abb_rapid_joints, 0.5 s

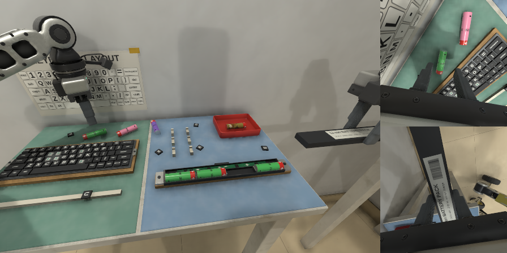R joints 117 31 -111 72 -66 92 -84, 529 -203 99, 0 0 -100, -86 -51 0, 36. L joints 100 83 -81 100 95 -108 -17, 372 451 73, 1 0 -100, -57 -82 0, 43. Torso joints 225. Base. Head 23 35. Camera 121 35 314, 75 32 -57, 39 -92 0
T_ROB_R: MoveAbsJ [117.3,31.3,-111.2,71.9,-66.0,91.6,-84.0], vmax, fine, tool0;
T_ROB_R: g_MoveTo 36.4;
T_ROB_L: MoveAbsJ [100.0,82.9,-81.2,99.7,94.7,-107.9,-17.2], vmax, fine, tool0;
T_ROB_L: g_MoveTo 42.6;
Set_torso [225.3];
Set_base [0.0,0.0,0.0];
Set_head [22.9,35.0];

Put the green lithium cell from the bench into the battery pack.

T_ROB_R: g_MoveTo 26.4;
T_ROB_L: MoveAbsJ [98.7,84.4,-81.8,100.3,93.6,-106.3,-17.1], vmax, fine, tool0;
